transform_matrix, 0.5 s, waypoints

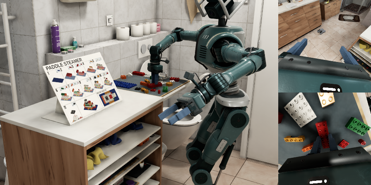R 388 -245 918, 1 -1 -100, -56 83 -1, 25. L 356 837 1098, 82 33 -47, 23 -94 -25, 110. Base. Camera 407 1852 1506, 4 -95 -30, -100 -4 0
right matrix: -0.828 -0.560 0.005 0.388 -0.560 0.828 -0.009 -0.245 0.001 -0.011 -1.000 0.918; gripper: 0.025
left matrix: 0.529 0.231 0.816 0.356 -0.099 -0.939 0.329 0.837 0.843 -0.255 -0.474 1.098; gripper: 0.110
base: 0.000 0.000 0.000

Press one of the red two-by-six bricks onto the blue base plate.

right matrix: -0.975 -0.224 0.004 0.465 -0.224 0.975 -0.009 -0.253 -0.002 -0.010 -1.000 0.961; gripper: 0.000
left matrix: 0.526 0.233 0.818 0.355 -0.098 -0.939 0.331 0.838 0.845 -0.254 -0.471 1.098
